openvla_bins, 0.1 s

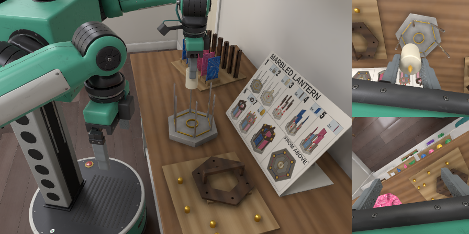R -125 52 603, -1 78 63, 18 -62 77, 110. L 51 -144 920, -1 78 62, -5 -62 78, 37. Base. Camera 740, 1 -78 -63

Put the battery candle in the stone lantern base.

128 128 128 128 128 128 255 130 126 137 129 127 127 1 128 128 128
